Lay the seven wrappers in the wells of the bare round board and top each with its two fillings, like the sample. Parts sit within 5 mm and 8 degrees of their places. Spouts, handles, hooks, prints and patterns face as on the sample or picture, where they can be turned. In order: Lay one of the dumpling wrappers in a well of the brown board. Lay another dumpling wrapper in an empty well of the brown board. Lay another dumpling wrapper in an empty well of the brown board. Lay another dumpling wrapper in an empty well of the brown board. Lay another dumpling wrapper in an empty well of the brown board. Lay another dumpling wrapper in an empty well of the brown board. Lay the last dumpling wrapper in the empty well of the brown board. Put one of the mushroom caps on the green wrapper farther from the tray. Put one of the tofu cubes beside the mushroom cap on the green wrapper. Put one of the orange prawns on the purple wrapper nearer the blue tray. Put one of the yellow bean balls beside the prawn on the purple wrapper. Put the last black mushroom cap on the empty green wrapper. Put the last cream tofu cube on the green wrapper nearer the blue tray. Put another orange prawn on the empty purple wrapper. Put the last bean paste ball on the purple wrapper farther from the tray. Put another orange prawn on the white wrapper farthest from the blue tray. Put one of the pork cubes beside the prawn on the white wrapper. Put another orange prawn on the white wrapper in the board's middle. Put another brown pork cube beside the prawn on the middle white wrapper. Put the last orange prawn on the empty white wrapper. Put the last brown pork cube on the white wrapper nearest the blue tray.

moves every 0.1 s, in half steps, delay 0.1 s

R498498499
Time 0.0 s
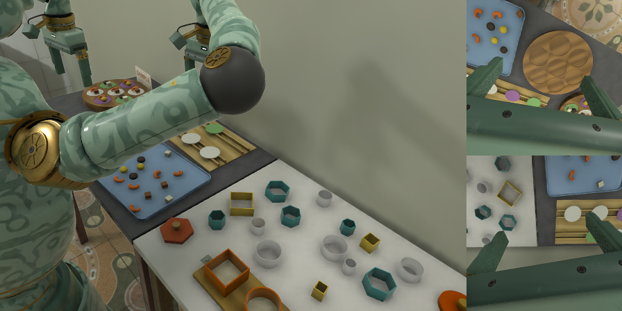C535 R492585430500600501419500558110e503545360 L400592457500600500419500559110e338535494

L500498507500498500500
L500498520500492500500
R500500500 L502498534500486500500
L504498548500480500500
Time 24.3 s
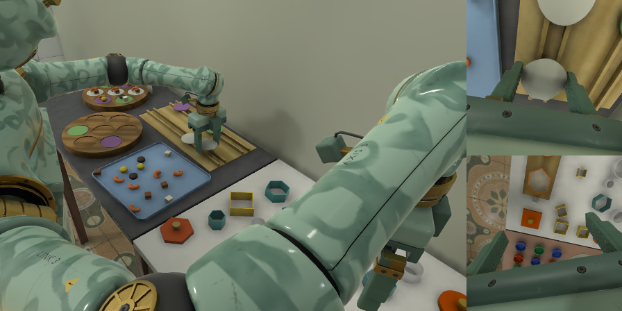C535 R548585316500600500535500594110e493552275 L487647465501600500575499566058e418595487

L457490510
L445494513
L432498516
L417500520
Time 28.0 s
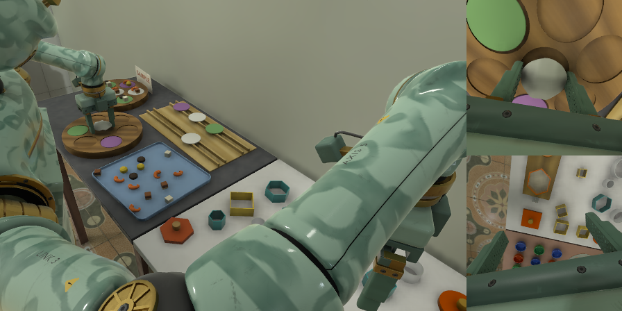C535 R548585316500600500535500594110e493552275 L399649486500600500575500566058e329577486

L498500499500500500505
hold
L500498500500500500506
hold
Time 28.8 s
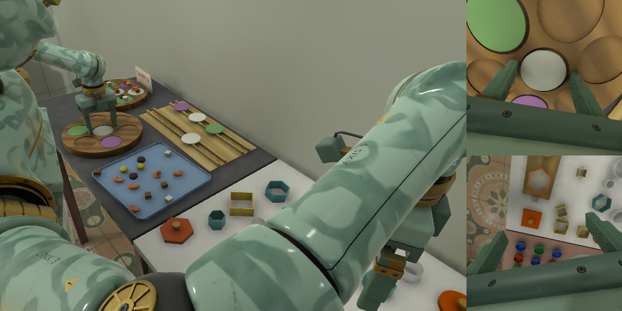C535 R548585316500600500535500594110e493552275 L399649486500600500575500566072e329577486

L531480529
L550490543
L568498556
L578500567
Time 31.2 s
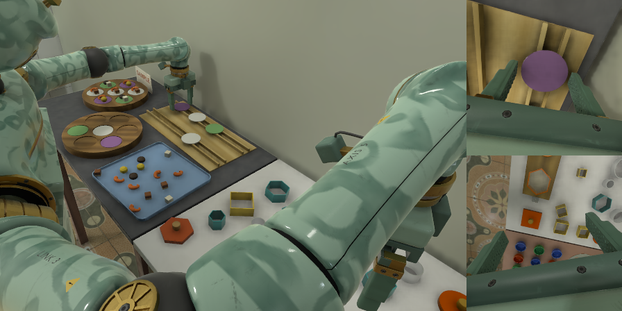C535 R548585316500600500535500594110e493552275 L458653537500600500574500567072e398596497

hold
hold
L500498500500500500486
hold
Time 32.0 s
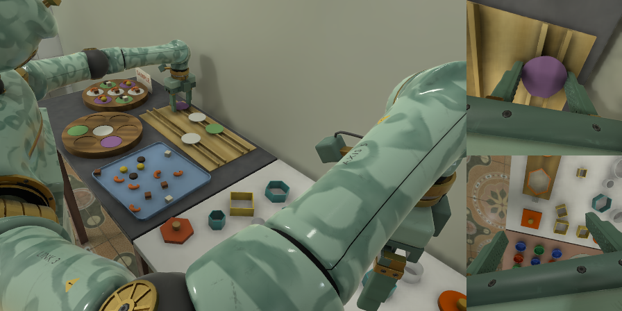C535 R548585316500600500535500594110e493552275 L458654537500600500574500567058e399596496

L498494499
L498486499
L496476499
L492472497
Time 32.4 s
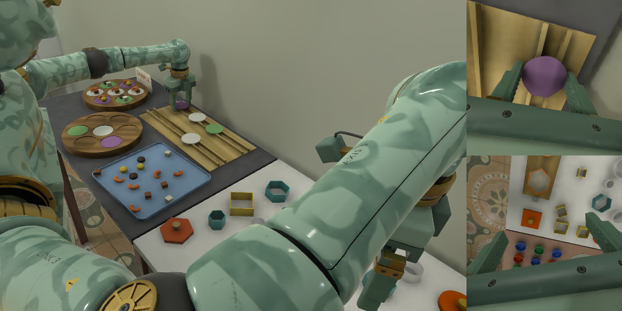C535 R548585316500600500535500594110e493552275 L458652537500600500574500567058e398595497

L485472493
L477476487
L463482482
L451490475
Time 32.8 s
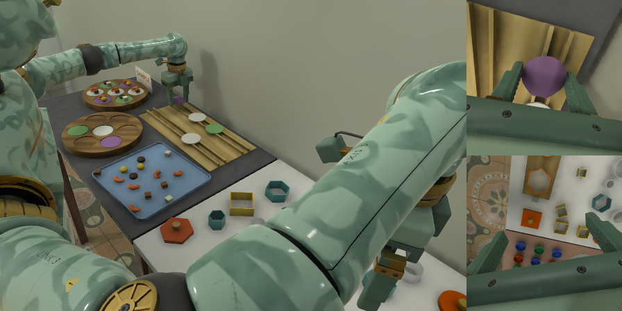C535 R548585316500600500535500594110e493552275 L454647535500600500574499567058e390593499

L436496469
L422500461e402486506
L408500455
L398498450
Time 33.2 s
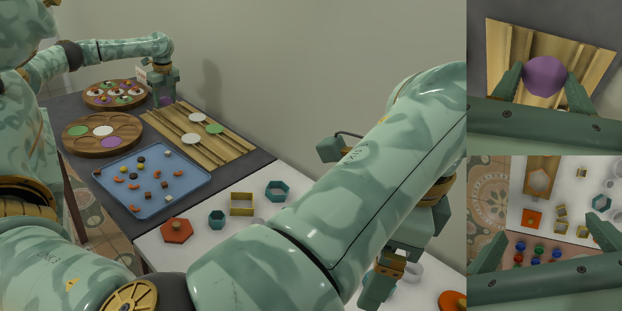C535 R548585316500600500535500594110e493552275 L440646528500600501574499567058e369591500

L391500445
L388500445
L388500445
L394500447
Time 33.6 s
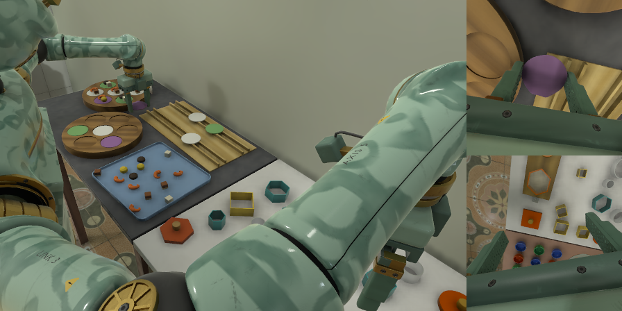C535 R548585316500600500535500594110e493552275 L417646517500600501574499567058e344584495

L405500450
L414500457e422468451
L428500466500500500500
L443500472
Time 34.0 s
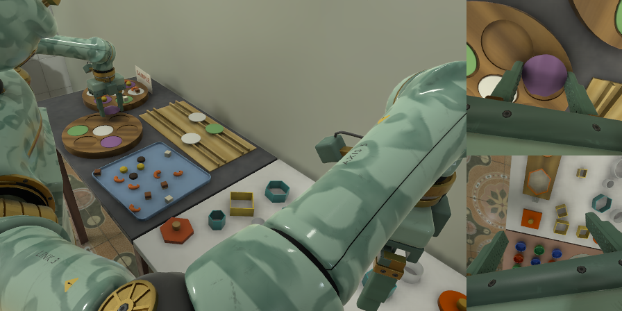C535 R548585316500600500535500594110e493552275 L397646507500600501574499567058e327577484

L459500479
L471500485
L482500491
L488500496
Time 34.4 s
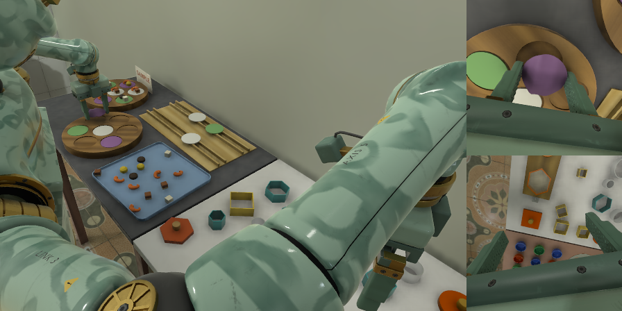C535 R548585316500600500535500594110e493552275 L389646503500600501574499567058e322574479

hold
hold
hold
L500504500
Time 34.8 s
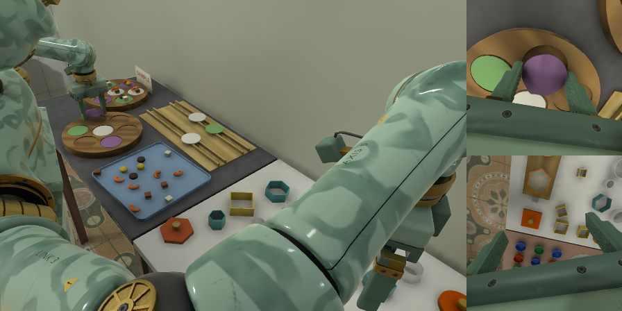C535 R548585316500600500535500594110e493552275 L388646502500600501574499567058e322574479

L500510500499498502500
L498512499
L498510499500500500500
L500508500
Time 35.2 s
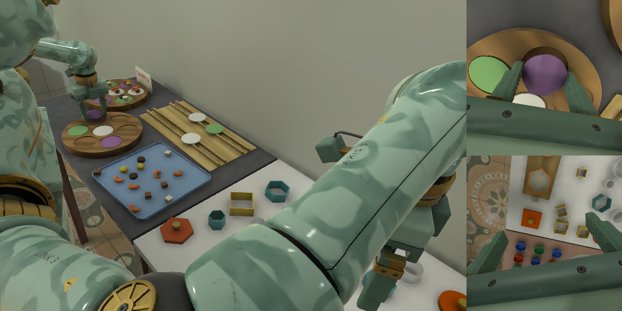C535 R548585316500600500535500594110e493552275 L388648502500600500573500568058e322574480

L500504500500500500504
L500502500
L500500500500500500505
hold
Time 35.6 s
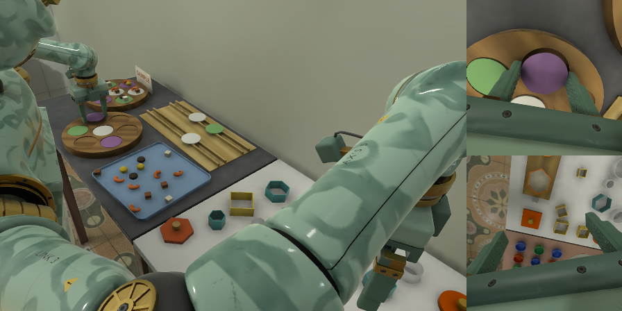C535 R548585316500600500535500594110e493552275 L388649502500600500574500568065e323574480

L498500499500500500506
hold
hold
L500498500
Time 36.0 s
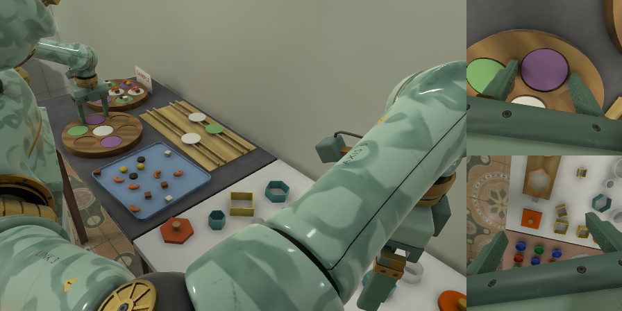C535 R548585316500600500535500594110e493552275 L388649502500600500574500568071e322574480

hold
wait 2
L507488500
L516476502
L538480506
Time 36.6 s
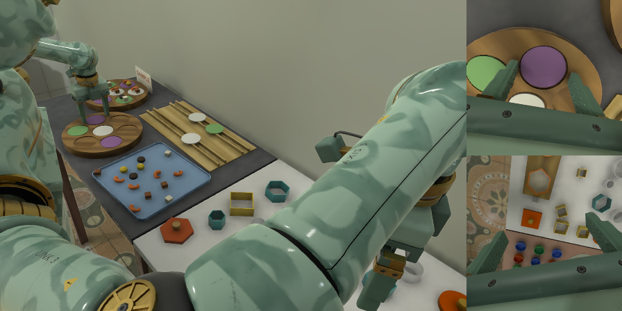C535 R548585316500600500535500594110e493552275 L390647503500600500574500568071e323574481

L564490511
L588498514
L601500516
L611498519
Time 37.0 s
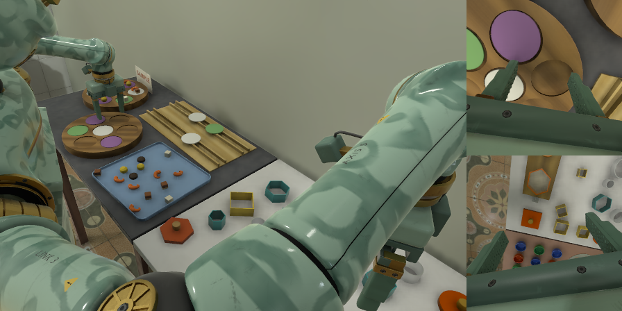C535 R548585316500600500535500594110e493552275 L407646506499600500574501568071e337580491

L617498521
L620500521
L620498521e612534528
L620498521e617522518
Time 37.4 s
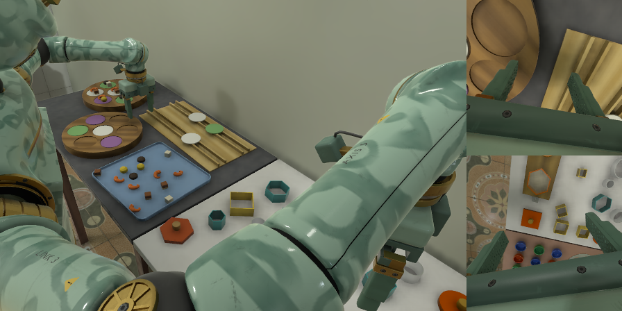C535 R548585316500600500535500594110e493552275 L433646510499600499573501568071e362590499

L620498521
L618498520
L615498520
L605500520
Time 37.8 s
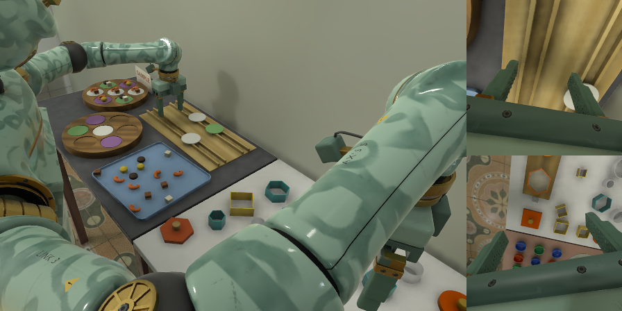C535 R548585316500600500535500594110e493552275 L458646514499600499573501568071e388594499

L591504519
L569504515
L546504510
L522502507
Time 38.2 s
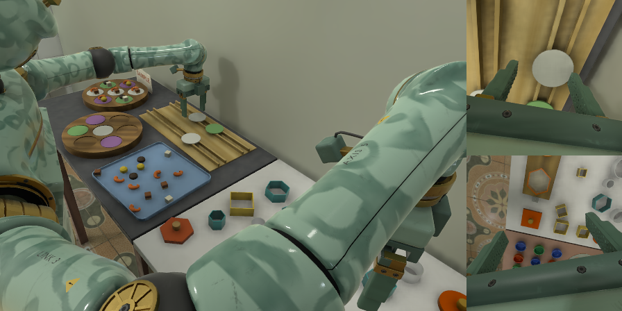C535 R548585316500600500535500594110e493552275 L474647517499600499573501568071e406594494

hold
hold
hold
hold
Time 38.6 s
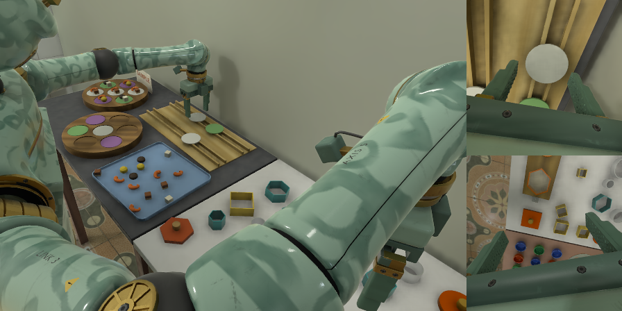C535 R548585316500600500535500594110e493552275 L475647517500600500573500568071e407594493

hold
L499512504
L500524507498502499500
L499528504
L499524502
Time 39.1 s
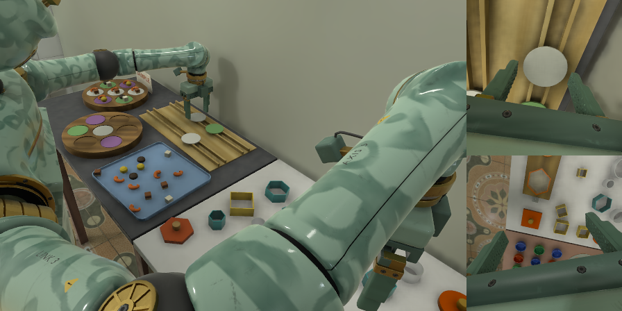C535 R548585316500600500535500594110e493552275 L475650518500600499574500567071e408596493

L500516500
L498512499
L498506499
hold
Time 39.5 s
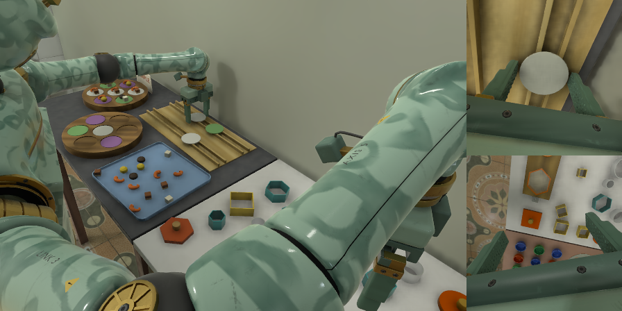C535 R548585316500600500535500594110e493552275 L475654518500600499574500567071e408598492

hold
L500498500501500498487
hold
hold
